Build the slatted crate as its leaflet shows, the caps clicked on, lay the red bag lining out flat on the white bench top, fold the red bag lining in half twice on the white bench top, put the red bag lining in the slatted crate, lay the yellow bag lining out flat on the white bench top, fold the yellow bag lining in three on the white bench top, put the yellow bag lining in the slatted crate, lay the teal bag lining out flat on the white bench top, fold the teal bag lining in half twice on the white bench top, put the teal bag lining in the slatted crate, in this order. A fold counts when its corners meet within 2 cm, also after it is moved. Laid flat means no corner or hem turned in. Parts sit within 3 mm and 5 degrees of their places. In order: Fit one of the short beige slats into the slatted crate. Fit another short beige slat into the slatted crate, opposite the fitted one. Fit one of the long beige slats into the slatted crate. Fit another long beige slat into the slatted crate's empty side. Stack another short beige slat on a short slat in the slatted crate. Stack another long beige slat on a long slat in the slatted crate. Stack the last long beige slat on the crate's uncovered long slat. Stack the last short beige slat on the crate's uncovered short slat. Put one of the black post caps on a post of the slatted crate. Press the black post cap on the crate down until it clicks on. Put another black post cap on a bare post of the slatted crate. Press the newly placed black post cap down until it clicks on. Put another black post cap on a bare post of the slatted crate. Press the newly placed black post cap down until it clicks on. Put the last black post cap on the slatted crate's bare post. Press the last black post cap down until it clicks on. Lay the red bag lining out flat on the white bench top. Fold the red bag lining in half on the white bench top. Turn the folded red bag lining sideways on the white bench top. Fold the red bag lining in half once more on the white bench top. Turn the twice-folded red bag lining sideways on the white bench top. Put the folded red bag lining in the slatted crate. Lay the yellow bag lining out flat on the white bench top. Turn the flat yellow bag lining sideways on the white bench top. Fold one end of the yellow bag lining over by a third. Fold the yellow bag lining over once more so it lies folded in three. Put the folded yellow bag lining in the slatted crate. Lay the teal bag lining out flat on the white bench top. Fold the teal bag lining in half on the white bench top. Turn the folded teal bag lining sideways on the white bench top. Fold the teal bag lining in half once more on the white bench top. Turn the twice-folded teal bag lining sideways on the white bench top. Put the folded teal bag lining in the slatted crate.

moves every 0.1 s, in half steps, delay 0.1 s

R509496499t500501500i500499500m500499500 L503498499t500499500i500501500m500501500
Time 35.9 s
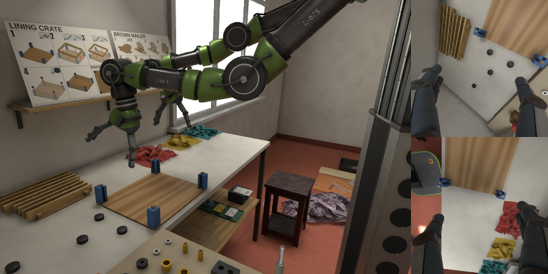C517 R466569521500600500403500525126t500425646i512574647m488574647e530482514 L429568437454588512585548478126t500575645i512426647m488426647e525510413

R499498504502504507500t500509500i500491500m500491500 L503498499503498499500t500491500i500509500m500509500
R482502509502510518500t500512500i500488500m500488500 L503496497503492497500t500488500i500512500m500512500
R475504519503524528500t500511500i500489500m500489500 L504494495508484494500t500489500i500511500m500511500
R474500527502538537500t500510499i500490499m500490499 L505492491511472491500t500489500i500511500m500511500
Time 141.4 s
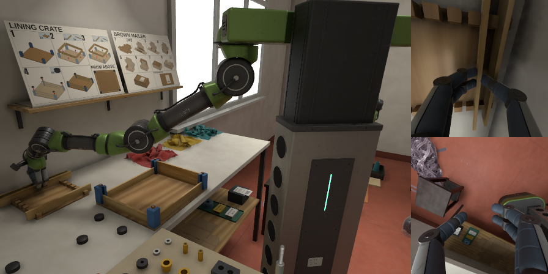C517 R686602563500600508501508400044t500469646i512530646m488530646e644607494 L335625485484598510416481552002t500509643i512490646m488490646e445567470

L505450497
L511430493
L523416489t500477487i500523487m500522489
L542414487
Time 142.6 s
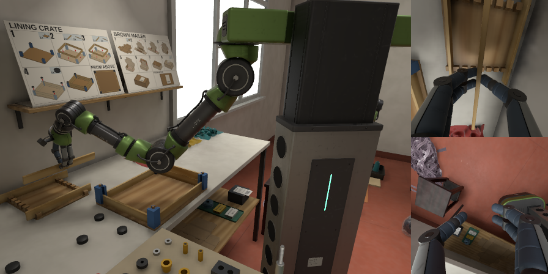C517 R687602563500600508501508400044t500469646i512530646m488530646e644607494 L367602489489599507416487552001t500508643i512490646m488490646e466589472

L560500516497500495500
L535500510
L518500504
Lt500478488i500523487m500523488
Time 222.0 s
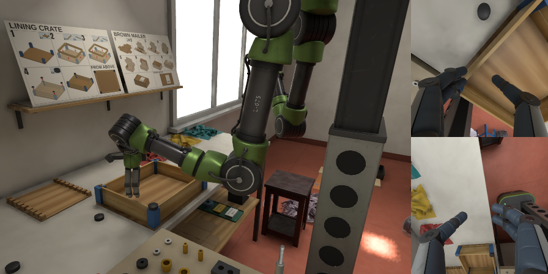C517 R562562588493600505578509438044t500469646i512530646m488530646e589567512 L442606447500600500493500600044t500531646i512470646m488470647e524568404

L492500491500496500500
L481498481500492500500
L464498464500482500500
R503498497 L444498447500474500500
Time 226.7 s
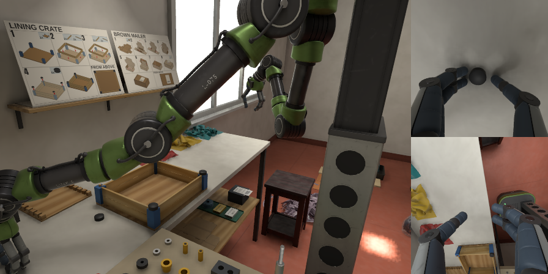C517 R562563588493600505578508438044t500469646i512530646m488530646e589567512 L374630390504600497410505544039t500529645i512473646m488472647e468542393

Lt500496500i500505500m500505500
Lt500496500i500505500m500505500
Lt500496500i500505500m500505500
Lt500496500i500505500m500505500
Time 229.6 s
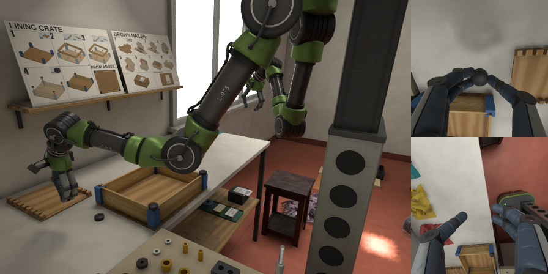C517 R562562588493600505578508438044t500469646i512530646m488530646e589567512 L392605437504600496423506563021t500521643i512483645m488482646e487557410

L552500632502518501500
L547502624502518501500
L541506605502514501500
L534506586500512500500
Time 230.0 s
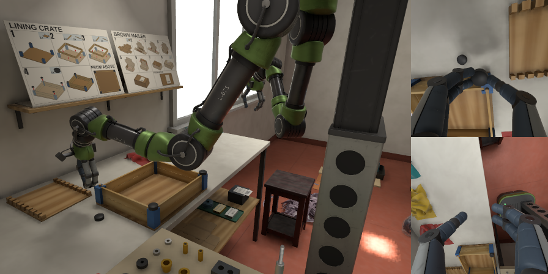C517 R562563588493600505578508438044t500469646i512530646m488530646e589567512 L400605458504600495430506571021t500521643i512483645m488482646e491558417

L524506559500508500500
L516504539500506500500
hold
hold
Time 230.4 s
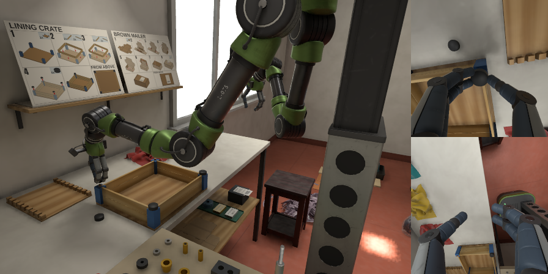C517 R562563588493600505578508438044t500469646i512530646m488530646e589567512 L404607468504600495433506574021t500521643i512483645m488482646e492557421

L502500501
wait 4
L501500496
hold
hold
hold
L501502496
L499506496m500524489
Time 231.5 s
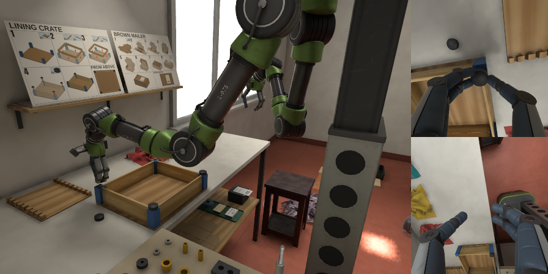C517 R562563588493600505578508438044t500469646i512530646m488530646e589567512 L404607469504600495433506574021t500521643i512483645m488482646e492557421

L499510496
L499514497
L499516497
L501520498
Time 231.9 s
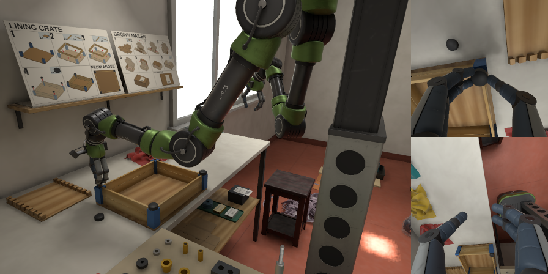C517 R562563588493600505578508438044t500469646i512530646m488530646e589567512 L404609468504600495433506574021t500521643i512483645m488482646e492557421

L501518498
L503514499
hold
hold
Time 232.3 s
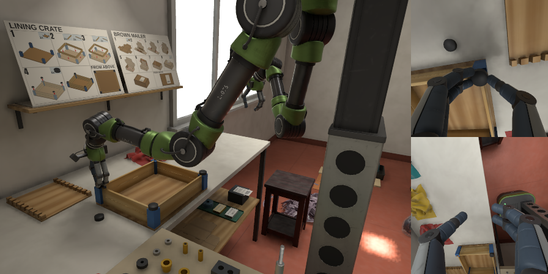C517 R562563588493600505578508438044t500469646i512530646m488530646e589567512 L404612468504600495433506574021t500521643i512483645m488482646e492557421

hold
L501500498
L501498498
hold
L501496498t500481493i500516494m500519492
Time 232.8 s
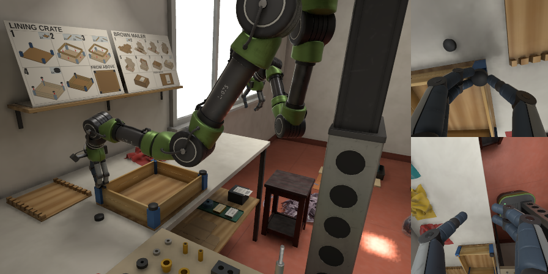C517 R562563588493600505578508438044t500469646i512530646m488530646e589567512 L404612468504600495433506574021t500521643i512483645m488482646e492557421

Lt500493498i500506498m500507498
L501496498t500501500i500499500m500499500
Lt500502500i500498500m500498500
Lt500503500i500497500m500497500
Lt500503500i500496500m500496500
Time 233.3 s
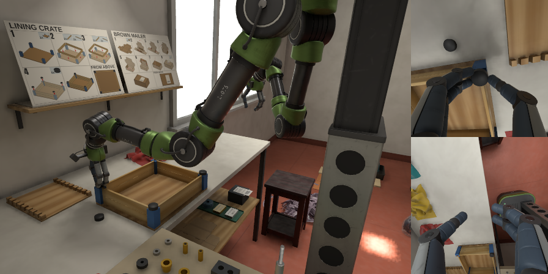C517 R562563588493600505578508438044t500469646i512530646m488530646e589567512 L404611468504600495433506574026t500524644i512481646m488480647e492557421

Lt500514501i500483500m500484500
Li500483500m500483500
Lt500510501i500487500m500487500
hold
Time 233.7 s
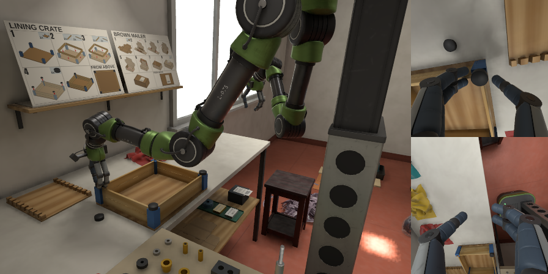C517 R562562588493600505578508438044t500469646i512530646m488530646e589567512 L404611468504600495433506574052t500536645i512467646m488466647e492557421

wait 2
L503498499
L503492499i500499501
L503486497t500501500
L504480493502500501500
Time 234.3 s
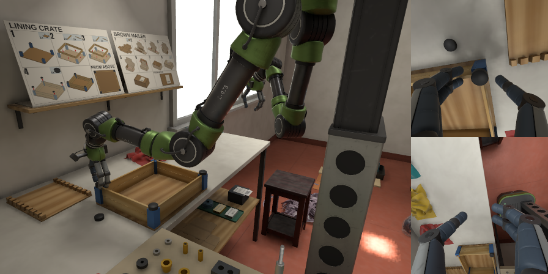C517 R562563588493600505578508438044t500469646i512530646m488530646e589567512 L404611468504600495433506574057t500537645i512463647m488463647e492557421

L508476490
L516478484504500501500
L522482480503500503500
L526490473505500504500
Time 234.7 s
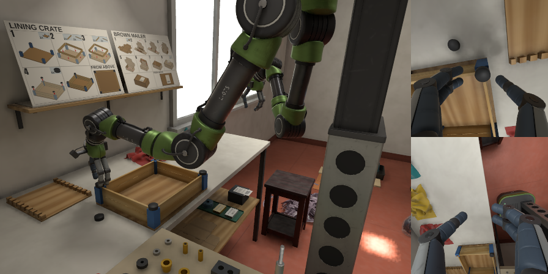C517 R562563588493600505578508438044t500469646i512530646m488530646e589567512 L405607467503600496433505574058t500538645i512463647m488463647e493558420

L527496471505500504500
L527504471505500504500
L524508474
L517514480503500503500
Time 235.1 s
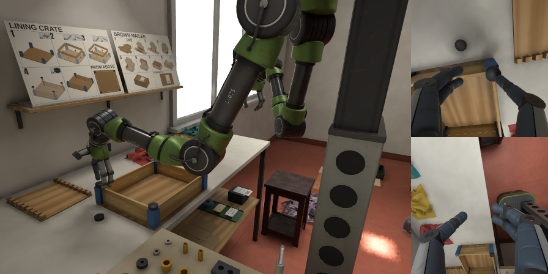C517 R562562588493600505578508438044t500469646i512530646m488530646e589567512 L409607463501600499433501574058t500538645i512463647m488463647e499561416

L513518487
L507522492
L506522496
L504524495
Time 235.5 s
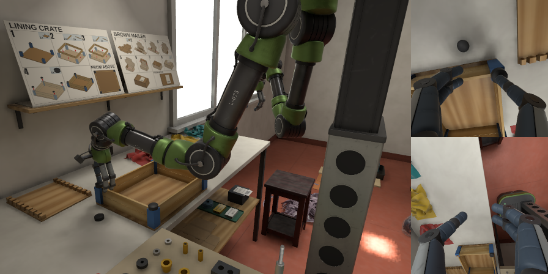C517 R562562588493600505578509438044t500469646i512530646m488530646e589567512 L411609461499600501433499574058t500538645i512463647m488463647e502563414

L503524497t500500501
L503524497
hold
Lt500500502
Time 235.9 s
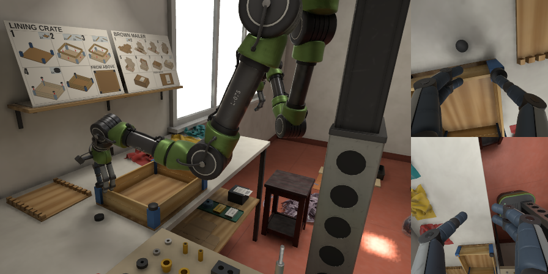C517 R562563588493600505578509438044t500469646i512530646m488530646e589567512 L411609461497600502433497574057t500537645i512463647m488463647e503563414

Lt500501502
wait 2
L504516495t500502502
L504510493
L503500484
L503492472t500502501
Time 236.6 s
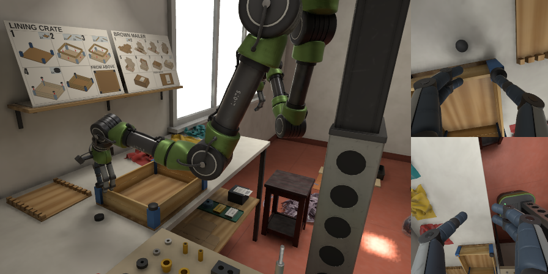C517 R562563588493600505578509438044t500469646i512530646m488530646e589567512 L411609461498600502433497574058t500538646i512463647m488463647e503563414

L500490449
L500494430t500496499i500504500m500504500
L500516424t500495499i500505500m500505500
L501546429t500494499i500505500m500505500
